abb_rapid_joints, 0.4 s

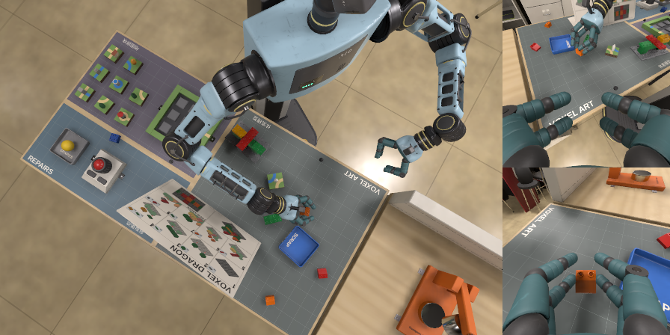R joints -9 47 -20 111 71 -35 50, 448 -164 61, 51 63 -59, 78 -63 0, 22, tips 19 -19 131, 19 19 131, -19 21 132, -19 -23 132. L joints 22 53 -35 113 96 -65 34, 412 102 169, 2 -77 -64, -100 -2 0, 34, tips 19 25 109, 19 -25 110, -19 -25 110, -19 25 110. Torso joints 781. Base. Camera 356 -337 1115, -14 6 -99, 47 88 -1
T_ROB_R: MoveAbsJ [-9.0,47.5,-20.4,110.9,71.0,-34.8,49.9], vmax, fine, tool0;
T_ROB_R: g_MoveTo 22.1;
T_ROB_R: Set_thumb [18.6,-19.3,130.7];
T_ROB_R: Set_index [18.6,19.0,131.1];
T_ROB_R: Set_middle [-18.6,20.8,131.6];
T_ROB_R: Set_ring [-18.6,-22.6,132.1];
T_ROB_L: MoveAbsJ [22.0,53.4,-35.1,113.5,95.8,-64.6,33.9], vmax, fine, tool0;
T_ROB_L: g_MoveTo 34.4;
T_ROB_L: Set_thumb [18.7,25.2,109.5];
T_ROB_L: Set_index [18.6,-25.4,109.7];
T_ROB_L: Set_middle [-18.6,-25.4,110.0];
T_ROB_L: Set_ring [-18.6,25.3,109.6];
Set_torso [781.0];
Set_base [0.0,0.0,0.0];

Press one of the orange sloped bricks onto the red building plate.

T_ROB_R: MoveAbsJ [0.6,49.3,-23.6,106.1,92.0,-50.9,25.3], vmax, fine, tool0;
T_ROB_R: g_MoveTo 21.9;
T_ROB_R: Set_thumb [18.6,-19.5,130.8];
T_ROB_R: Set_index [18.6,19.0,131.9];
T_ROB_R: Set_middle [-18.6,11.3,128.7];
T_ROB_R: Set_ring [-18.6,-10.0,128.6];
T_ROB_L: g_MoveTo 34.2;
T_ROB_L: Set_thumb [18.7,25.1,109.4];
T_ROB_L: Set_index [18.6,-25.1,109.4];
T_ROB_L: Set_middle [-18.6,-25.2,110.5];
T_ROB_L: Set_ring [-18.6,25.8,109.1];
